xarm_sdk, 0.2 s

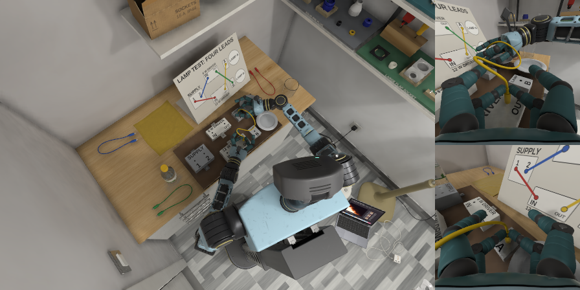R 583 -115 93, 39 86 -34, 91 -42 -2, 66, tips 19 -41 131, 19 41 131, -19 9 127, -19 -9 127. L 432 -75 100, 70 -71 -8, -71 -70 -1, 66, tips 19 42 131, 19 -41 131, -19 -9 126, -19 9 126. Base. Camera 44 251 1260, 32 -15 -94, -41 -91 0
right.set_servo_cartesian([582.9, -115.2, 93.2, -176.5, -70.1, 61.8])
right.set_gripper_position(504)
right.move_thumb(18.6, -41.3, 131.2)
right.move_index(18.6, 41.1, 131.2)
right.move_middle(-18.6, 8.8, 126.8)
right.move_ring(-18.6, -8.7, 127.2)
left.set_servo_cartesian([432.0, -75.3, 100.2, -175.3, -85.5, -50.0])
left.set_gripper_position(505)
left.move_thumb(18.6, 41.7, 130.9)
left.move_index(18.6, -40.9, 131.4)
left.move_middle(-18.6, -8.6, 126.2)
left.move_ring(-18.6, 8.5, 126.2)
base.move(0.0, 0.0, 0.0)

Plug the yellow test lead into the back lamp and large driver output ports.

right.set_servo_cartesian([582.2, -115.2, 92.3, -176.6, -70.1, 61.9])
right.set_gripper_position(503)
right.move_thumb(18.6, -41.5, 131.2)
right.move_index(18.6, 41.4, 131.2)
right.move_middle(-18.6, -4.6, 119.2)
right.move_ring(-18.6, 5.8, 119.6)
left.set_servo_cartesian([431.0, -74.3, 99.5, -174.0, -85.5, -51.3])
left.set_gripper_position(506)
left.move_thumb(18.6, 41.8, 131.0)
left.move_index(18.6, -40.7, 131.0)
left.move_middle(-18.6, 4.2, 119.1)
left.move_ring(-18.6, -4.3, 119.1)
base.move(-0.1, 0.1, 0.0)
